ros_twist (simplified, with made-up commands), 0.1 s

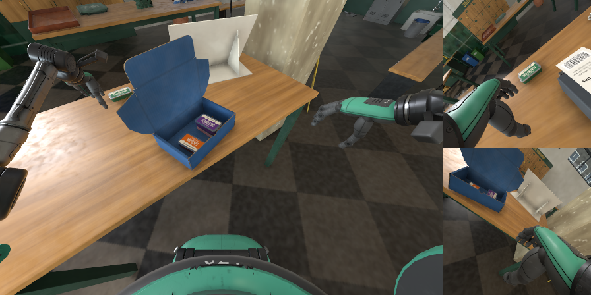R 418 -303 951, 11 8 -99, 81 57 13, 76, tips 15 1 124, 21 92 125, 4 93 126, -13 92 121, -27 94 107. L 644 477 896, 1 0 -100, -82 -57 -1, 76, tips 15 -1 124, 21 -92 125, 4 -92 125, -13 -93 122, -28 -94 107. Base. Head 0 46. Camera 142 1 1264, 58 0 -81, 0 -100 0

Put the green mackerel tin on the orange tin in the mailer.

right_twist: {linear: {x: 0.000, y: 0.000, z: 0.000}, angular: {x: 0.00, y: 0.00, z: 0.00}}
right_gripper: {position: 0.076}
right_thumb: {thumb_x: 0.000, thumb_y: 0.000, thumb_z: 0.000}
right_index: {index_x: 0.000, index_y: 0.000, index_z: 0.000}
right_middle: {middle_x: 0.000, middle_y: 0.000, middle_z: 0.000}
right_ring: {ring_x: 0.000, ring_y: 0.000, ring_z: 0.000}
right_little: {little_x: 0.000, little_y: 0.000, little_z: 0.000}
left_twist: {linear: {x: 0.000, y: 0.000, z: 0.000}, angular: {x: 0.00, y: 0.00, z: 0.00}}
left_gripper: {position: 0.076}
left_thumb: {thumb_x: 0.000, thumb_y: 0.000, thumb_z: 0.000}
left_index: {index_x: 0.000, index_y: 0.000, index_z: 0.000}
left_middle: {middle_x: 0.000, middle_y: 0.000, middle_z: 0.000}
left_ring: {ring_x: 0.000, ring_y: 0.000, ring_z: 0.000}
left_little: {little_x: 0.000, little_y: 0.000, little_z: 0.000}
cmd_vel: {linear: {x: 0.153, y: 0.145}, angular: {z: -0.26}}
head: {pan: 0.00, tilt: 0.00}
